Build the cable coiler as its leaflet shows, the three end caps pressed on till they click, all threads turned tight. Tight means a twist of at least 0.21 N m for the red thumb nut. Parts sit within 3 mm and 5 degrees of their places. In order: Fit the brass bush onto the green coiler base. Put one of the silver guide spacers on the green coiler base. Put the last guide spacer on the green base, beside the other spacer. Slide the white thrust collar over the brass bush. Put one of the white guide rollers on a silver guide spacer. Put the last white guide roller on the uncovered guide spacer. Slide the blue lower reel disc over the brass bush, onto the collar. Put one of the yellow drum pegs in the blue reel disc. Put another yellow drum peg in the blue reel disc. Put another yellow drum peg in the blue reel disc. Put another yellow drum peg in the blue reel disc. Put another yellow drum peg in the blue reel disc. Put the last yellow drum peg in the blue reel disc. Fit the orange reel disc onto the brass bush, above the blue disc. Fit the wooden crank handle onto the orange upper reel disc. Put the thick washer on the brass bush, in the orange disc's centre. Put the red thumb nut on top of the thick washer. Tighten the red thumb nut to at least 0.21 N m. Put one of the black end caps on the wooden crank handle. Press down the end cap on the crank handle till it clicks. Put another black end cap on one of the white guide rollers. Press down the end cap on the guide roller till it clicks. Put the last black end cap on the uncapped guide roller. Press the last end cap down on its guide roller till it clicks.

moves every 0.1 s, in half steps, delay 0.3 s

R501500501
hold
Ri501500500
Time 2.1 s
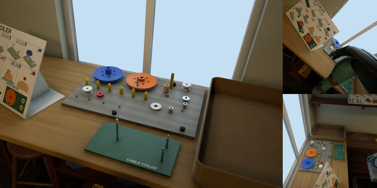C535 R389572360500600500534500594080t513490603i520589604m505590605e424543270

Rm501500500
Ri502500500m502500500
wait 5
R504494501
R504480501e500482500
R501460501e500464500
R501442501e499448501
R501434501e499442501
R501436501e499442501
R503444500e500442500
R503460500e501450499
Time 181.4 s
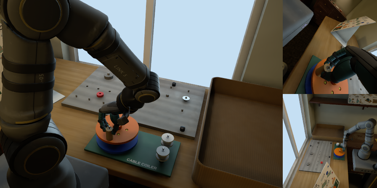C535 R482626385497600498418499558015t513524605i520553606m506550605e462525341

Rt500498500i500503500m500503500
Rt500495500i500506500m500507500
Ri500506500m500508500
R501500501
Rt500499500
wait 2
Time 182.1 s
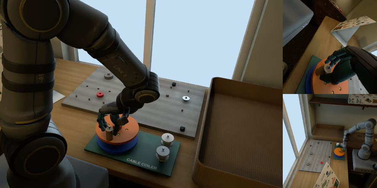C535 R482626385497600498418499558027t512519605i520559606m506558605e462525341

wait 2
R506482506
R516464515499504501500t500499500i500501500m500501500
R538452539500514500500t500496500i500504500m500504500
R561452561500526500500m500504500
R577464579500538500500
R586478587500546500500
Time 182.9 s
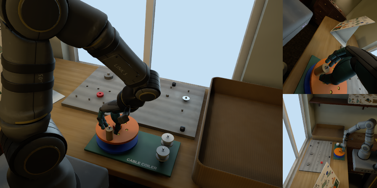C535 R483624386498600498419499558031t512518605i520561606m506561605e461525341

R590492591500550500500
R594500593501552499500
R596508594501554499500
R596512594500554497500
R596516594500554497500
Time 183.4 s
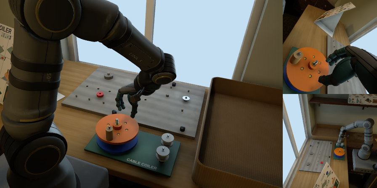C535 R496618400497600498434499576038t512514605i520565606m506565606e466526345

R594520595500554497500
R594522595501554496500
R593526594501554496500
R591526593501554496500
R590530591503556497500
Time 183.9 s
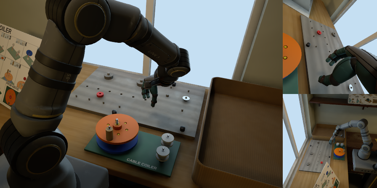C535 R515620418497600498465500594038t512514605i520565606m506565606e476532354

R588532590501556496500
R588534587501554496500
R584536586500554497500
R583540584500554497500
R581546583501552496500
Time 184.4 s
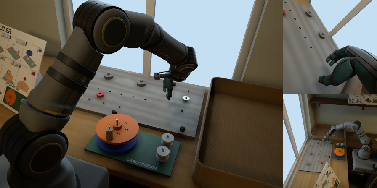C535 R532625436498600499500501600038t512514605i520565606m506565606e484541365

R580550579501546496500
R564552566501534496500
R546548550
R528536529
hold
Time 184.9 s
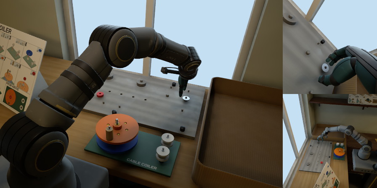C535 R549633452499600499535501594038t512514605i520565606m506565606e488558379

R506508503501502499500
hold
hold
hold
hold
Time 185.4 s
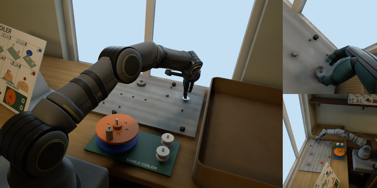C535 R554639458500600500542501591038t512514605i520565606m506565606e490570383

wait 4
R499514499
R499528499t501505500i500495500m500497500
R499536499t501507500i500493500m500494500
R500534500
R500522500t500506500i500493500m500494500
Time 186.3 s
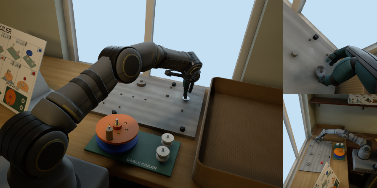C535 R554640458500600500543500590038t512514605i520565606m506565606e490570383

Rt500505500i500493500m500494500
Rt499500500m500497500
Rt500505499i499497499m500498499
Rt501509497i499497498m500498498
hold
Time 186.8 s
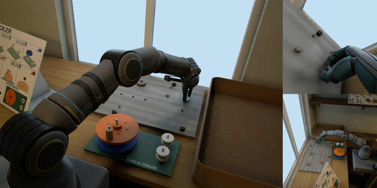C535 R554645458500600500543500590023t513521605i521556606m506557606e491573384

Rt501509498i499495499m500495499
hold
R501496499
R501484499
R498468496
R486450486500496500500
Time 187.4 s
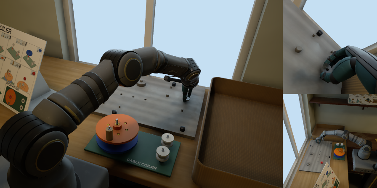C535 R554646458500600500543500590022t513522604i520555606m506557605e491573384

R468440470500490500500
R445438450500478500500e472396465
R426442435500466500500e472388448
R413450426500454500500e474392437
R406456419499450501500
